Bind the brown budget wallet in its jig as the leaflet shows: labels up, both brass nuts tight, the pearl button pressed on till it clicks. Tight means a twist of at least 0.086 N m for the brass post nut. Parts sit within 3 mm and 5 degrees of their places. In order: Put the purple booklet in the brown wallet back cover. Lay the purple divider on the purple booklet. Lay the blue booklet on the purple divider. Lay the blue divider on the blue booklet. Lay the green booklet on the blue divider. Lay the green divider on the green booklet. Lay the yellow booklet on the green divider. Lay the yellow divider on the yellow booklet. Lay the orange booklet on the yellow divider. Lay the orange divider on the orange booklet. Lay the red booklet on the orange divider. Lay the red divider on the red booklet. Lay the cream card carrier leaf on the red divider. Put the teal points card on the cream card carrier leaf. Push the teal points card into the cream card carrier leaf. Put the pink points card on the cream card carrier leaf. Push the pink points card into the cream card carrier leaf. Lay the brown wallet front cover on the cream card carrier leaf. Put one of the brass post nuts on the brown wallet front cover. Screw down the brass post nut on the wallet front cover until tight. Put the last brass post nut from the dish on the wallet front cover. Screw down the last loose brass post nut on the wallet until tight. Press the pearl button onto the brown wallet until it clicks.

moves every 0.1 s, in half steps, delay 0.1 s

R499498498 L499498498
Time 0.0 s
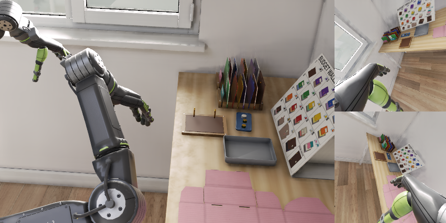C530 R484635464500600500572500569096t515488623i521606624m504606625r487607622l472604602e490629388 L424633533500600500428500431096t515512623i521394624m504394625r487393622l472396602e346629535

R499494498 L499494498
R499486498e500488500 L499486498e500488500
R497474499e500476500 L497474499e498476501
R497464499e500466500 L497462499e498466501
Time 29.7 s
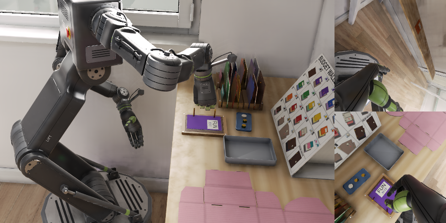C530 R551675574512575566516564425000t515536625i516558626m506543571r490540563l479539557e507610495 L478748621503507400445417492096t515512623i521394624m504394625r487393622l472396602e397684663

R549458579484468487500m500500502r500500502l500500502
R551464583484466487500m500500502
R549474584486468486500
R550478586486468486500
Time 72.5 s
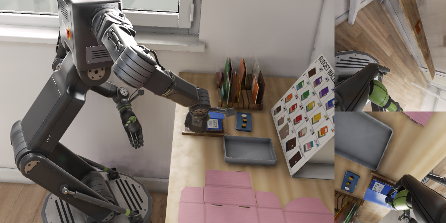C530 R545686564522526594484596477000t515541624i516553626m506545563r489543556l478542551e490604487 L478748621503507400445417492096t515512623i521394624m504394625r487393622l472396602e397684663

R501500523499500498500
R502502514
R500504506
R499506503
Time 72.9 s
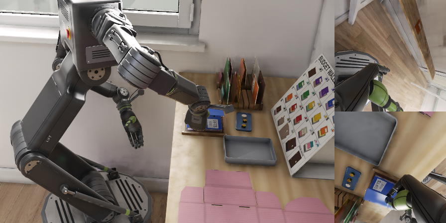C530 R546687568522526594486596477000t515541624i516553626m506545563r489543556l478542551e493605488 L478748621503507400445417492096t515512623i521394624m504394625r487393622l472396602e397684663

R501506502
R501506502
R501506502
R499506503
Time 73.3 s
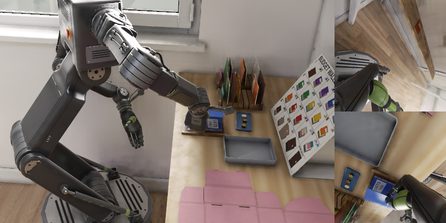C530 R546688568522526594486596477000t515541624i516553626m506545563r489543556l478542551e494606489 L478748621503507400445417492096t515512623i521394624m504394625r487393622l472396602e397684663

R500506504
R500508504
R500506504
R501504502
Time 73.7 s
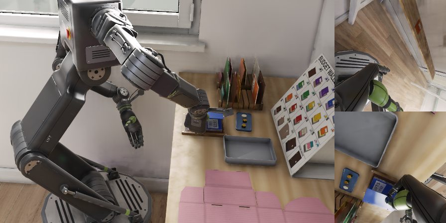C530 R545690568522526594486596477000t515541624i516553626m506545563r489543556l478542551e495606489 L478748621503507400445417492096t515512623i521394624m504394625r487393622l472396602e397684663

hold
hold
hold
R500498500
R500500500
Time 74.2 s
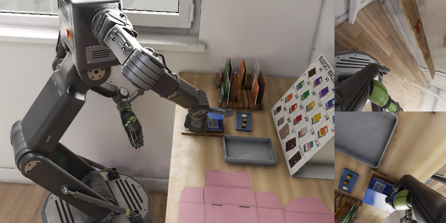C530 R546691568522526594486596477000t515541624i516553626m506545563r489543556l478542551e495606489 L478748621503507400445417492096t515512623i521394624m504394625r487393622l472396602e397684663

R500502500
R500502500
R497500499
R498500501
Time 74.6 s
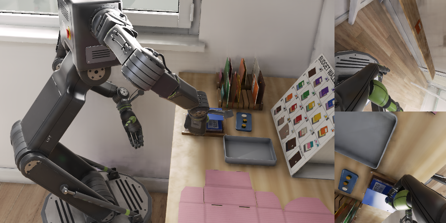C530 R545691567522526594486596477000t515541624i516553626m506545563r489543556l478542551e495606489 L478748621503507400445417492096t515512623i521394624m504394625r487393622l472396602e397684663

R497502503
hold
R500500504
R502500506
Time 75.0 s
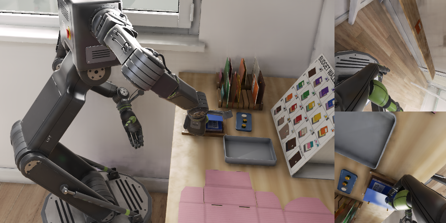C530 R545692567522526594486596477000t515541624i516553626m506545563r489543556l478542551e495606489 L478748621503507400445417492096t515512623i521394624m504394625r487393622l472396602e397684663

R504502505
R505502502
R504500500
R503500501
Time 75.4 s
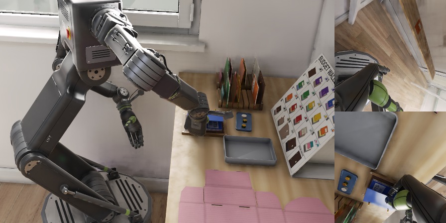C530 R546692568522526594486596477000t515541624i516553626m506545563r489543556l478542551e496607489 L478748621503507400445417492096t515512623i521394624m504394625r487393622l472396602e397684663

R499500503
R497502503
hold
hold
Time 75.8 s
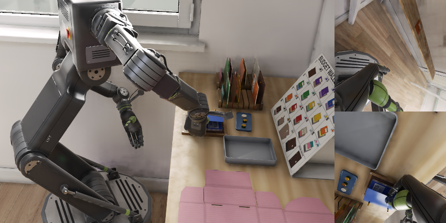C530 R546693568522526594486596477000t515541624i516553626m506545563r489543556l478542551e496607489 L478748621503507400445417492096t515512623i521394624m504394625r487393622l472396602e397684663

hold
R499504503496500500500
R498510505491502499500
R498512505491502499500
R498510505491502499500
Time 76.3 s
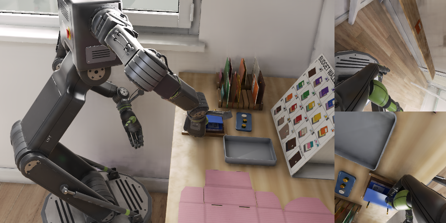C530 R545695568523529593486595473000t515541624i516553626m506545563r489543556l478542551e497607490 L478748621503507400445417492096t515512623i521394624m504394625r487393622l472396602e397684663

R499506503
hold
hold
hold
R500498500494500500500t502506498i501494498
